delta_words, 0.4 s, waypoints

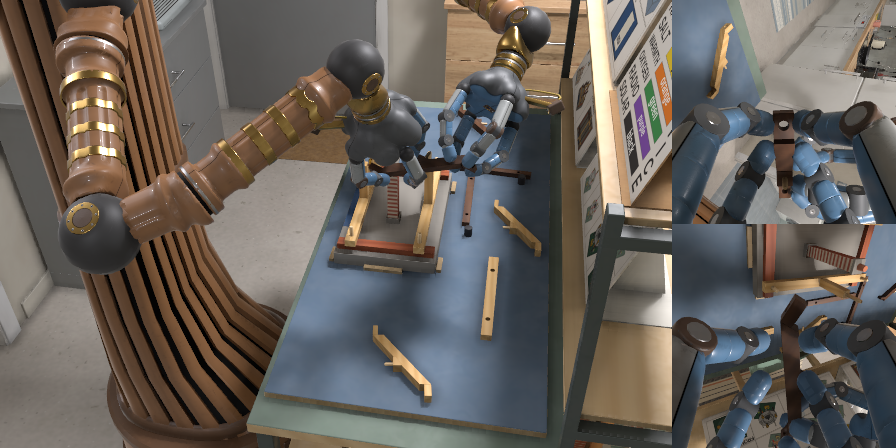R 67 724 1099, 23 87 44, 77 -44 47, 42, tips 0 -31 178, 31 1 179, 1 31 179, -30 0 178. L 178 720 1100, -48 50 -72, 40 -60 -69, 24, tips 0 22 179, 22 -1 178, 2 -21 179, -23 1 178. Base. Camera 1052, -3 61 79, 100 5 0

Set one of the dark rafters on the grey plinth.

R left 33 down 37 near 51 tipnear 12 cw 1 tipleft 7 close 6t500507500i493499500m499500500r507500500 L left 9 up 26 away 100 tipaway 2 cw 11 tipright 22 close 15t500494497i493506497m494508496r505495498
